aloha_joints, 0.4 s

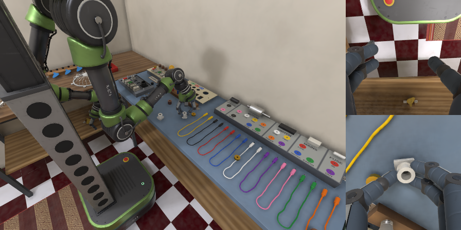R joints -7 -6 119 -28 -86 -136, 465 -222 836, -3 2 -100, -75 66 4, 13, tips 0 -14 144, 12 18 146, -12 13 146. L joints 0 -41 104 -5 -103 -6, 93 230 625, 0 0 -100, -99 12 0, 69, tips 0 44 145, 12 -42 147, -12 -42 147. Torso joints 600. Base. Camera -30 -709 1413, 48 58 -65, 77 -64 0
[-0.004, -0.708, 1.822, -0.080, -1.800, -0.106, 0.55, 0.000, 0.044, 0.145, 0.012, -0.042, 0.147, -0.012, -0.042, 0.147, -0.123, -0.100, 2.073, -0.483, -1.499, -2.375, 0.10, 0.000, -0.014, 0.144, 0.012, 0.018, 0.146, -0.012, 0.013, 0.146, 0.600, 0.000, 0.000, 0.000]

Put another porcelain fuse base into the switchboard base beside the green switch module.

[-0.003, -0.708, 1.822, -0.081, -1.799, -0.107, 0.56, 0.000, 0.045, 0.145, 0.012, -0.043, 0.147, -0.012, -0.043, 0.147, -0.307, -0.050, 2.114, -0.530, -1.624, -2.336, 0.00, 0.000, -0.003, 0.140, 0.012, 0.007, 0.142, -0.012, 0.005, 0.143, 0.600, 0.000, 0.000, 0.000]
